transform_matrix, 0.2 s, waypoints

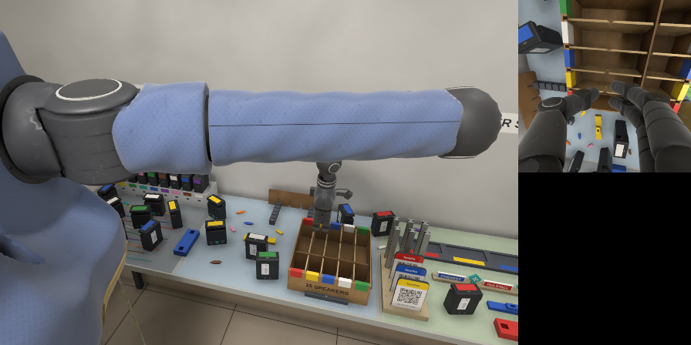R 547 -672 161, 11 -1 -99, -97 22 -11, 17, tips 0 -21 177, 15 19 178, -15 19 178. Base. Camera -378 -493 923, 86 4 -51, 3 -100 -1
matrix: -0.223 -0.969 0.107 0.547 -0.975 0.223 -0.014 -0.672 -0.010 -0.107 -0.994 0.161; gripper: 0.017; thumb: 0.000 -0.021 0.177; index: 0.015 0.019 0.178; middle: -0.015 0.019 0.178
base: 0.000 0.000 0.000

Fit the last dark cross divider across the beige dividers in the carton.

matrix: -0.227 -0.953 0.202 0.603 -0.974 0.224 -0.036 -0.656 -0.011 -0.205 -0.979 0.163; gripper: 0.018
